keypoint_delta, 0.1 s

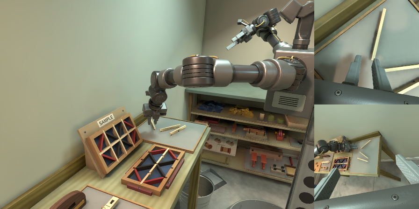R 432 58 1300, -80 58 -19, 9 42 90, 110. L -14 442 1025, -11 87 47, 97 0 23, 22. Camera 509, 1 32 95, 100 -2 0

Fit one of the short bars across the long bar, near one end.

R500500500 L498503549501499502500499504
